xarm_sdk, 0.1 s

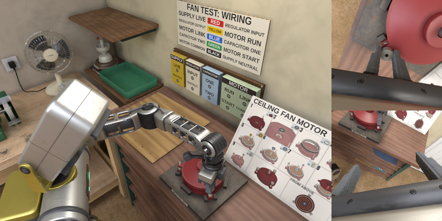R 269 -259 263, 66 46 -59, 74 -52 42, 110. L 499 -27 87, 0 0 -100, 73 69 0, 23. Base. Camera 267 -515 831, 15 78 -60, 97 -24 -7
right.set_servo_cartesian([268.9, -259.3, 262.7, 144.6, -43.5, 81.1])
right.set_gripper_position(850)
left.set_servo_cartesian([498.6, -26.9, 86.6, -179.9, -0.1, 133.3])
left.set_gripper_position(177)
base.move(0.0, 0.0, 0.0)

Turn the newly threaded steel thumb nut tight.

left.set_servo_cartesian([498.5, -27.0, 86.6, -179.9, -0.1, 133.3])
left.set_gripper_position(293)
